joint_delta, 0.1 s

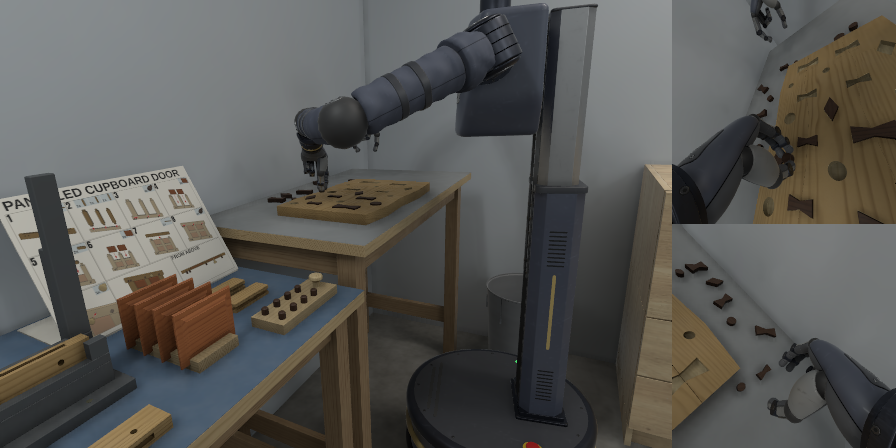R joints 83 88 -94 121 59 -51 44, 470 -385 972, 0 0 -100, 100 0 0, 50, tips 15 14 124, 23 80 125, 6 79 125, -10 40 66, -21 39 60. L joints 63 35 -77 98 80 -51 -19, 508 23 907, 2 -6 -100, -25 97 -6, 10, tips 16 -34 124, 23 -58 125, 6 -59 125, -10 -43 56, -22 -42 51. Torso joints 724. Base. Camera 92 1173 1133, 30 -91 -27, -95 -30 -5

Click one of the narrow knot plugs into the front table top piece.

Rt500501500i500500500m500500500r500500501l500500500 L482514486598420500607490t501489497i499505498m500506498r500500500l500500500 B500500500
